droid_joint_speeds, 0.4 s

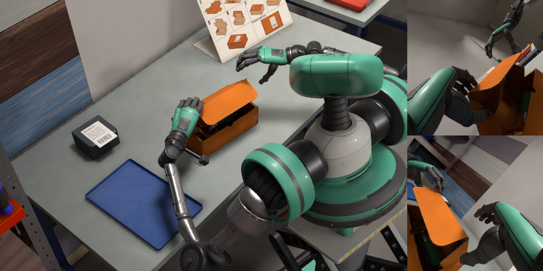R joints 41 65 -29 121 87 -28 -18, 538 -127 995, 46 45 -77, 47 61 64, 84, tips 15 -2 124, 21 97 125, 4 96 125, -13 96 121, -28 97 106. L joints 18 39 -10 113 111 -36 -75, 538 107 953, 57 -61 -54, -16 56 -81, 53, tips 15 -14 124, 21 -84 125, 4 -79 125, -12 -75 122, -27 -77 109. Torso joints 201. Base. Camera -550 808 2140, 59 -39 -70, -60 -79 -6

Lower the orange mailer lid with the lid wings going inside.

[0.58, -0.27, -0.21, 0.07, -0.78, -0.98, 1.20, 0.12, 0.000, 0.000, 0.000, 0.000, 0.000, 0.000, 0.000, 0.000, 0.000, 0.000, 0.000, 0.000, -0.001, 0.005, -0.001, 0.00, 0.00, 0.00, 0.00, 0.00, 0.00, 0.00, 0.48, 0.000, 0.000, 0.000, 0.000, 0.000, 0.000, 0.000, 0.000, 0.000, 0.000, 0.000, 0.000, 0.000, 0.000, 0.000, 0.000, 0.000, 0.000, 0.000]
